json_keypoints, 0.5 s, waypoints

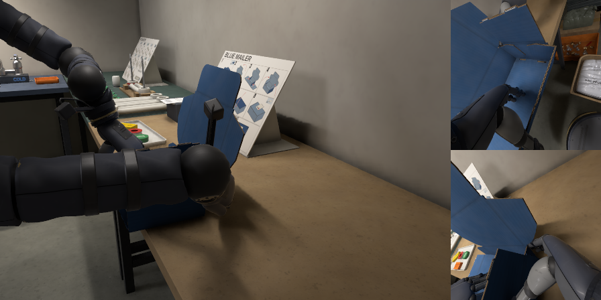R 472 -319 876, -22 89 -39, 90 4 -42, 96, tips 16 -30 115, 22 102 125, 4 107 126, -13 107 121, -28 104 102. L 358 -158 833, -19 19 -96, -77 58 27, 96, tips 16 13 123, 21 -106 124, 5 -114 124, -13 -107 122, -28 -104 102. Base. Camera 248 -892 1170, 43 84 -34, 89 -45 1
{"right": {"points": [497.9, -426.6, 922.8, 419.2, -321.4, 900.8, 524.2, -317.1, 851.5], "thumb": [16.2, -29.8, 114.8], "index": [22.0, 102.3, 125.3], "middle": [3.9, 106.6, 125.5], "ring": [-12.8, 107.2, 121.2], "little": [-28.1, 104.2, 102.3]}, "left": {"points": [381.1, -180.8, 948.9, 313.4, -124.4, 848.9, 402.6, -191.7, 817.8], "thumb": [15.6, 12.8, 122.6], "index": [20.7, -105.6, 124.0], "middle": [4.7, -114.1, 123.9], "ring": [-12.6, -107.0, 121.9], "little": [-28.4, -104.2, 102.0]}, "base": [0.0, 0.0, 0.000]}

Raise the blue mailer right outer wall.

{"right": {"points": [472.6, -425.7, 924.2, 395.0, -319.0, 905.7, 497.8, -316.5, 852.1], "thumb": [16.8, -29.8, 114.9], "index": [22.2, 101.4, 125.3], "middle": [3.8, 106.3, 125.8], "ring": [-12.8, 107.0, 121.2], "little": [-28.5, 104.1, 101.6]}, "left": {"points": [394.7, -183.8, 935.8, 336.5, -99.8, 850.3, 397.0, -186.5, 802.6], "thumb": [14.7, 11.3, 122.6], "index": [20.6, -105.6, 123.7], "middle": [6.6, -110.7, 126.7], "ring": [-12.5, -106.3, 122.0], "little": [-28.5, -104.2, 102.0]}, "base": [-0.1, 0.0, 0.000]}
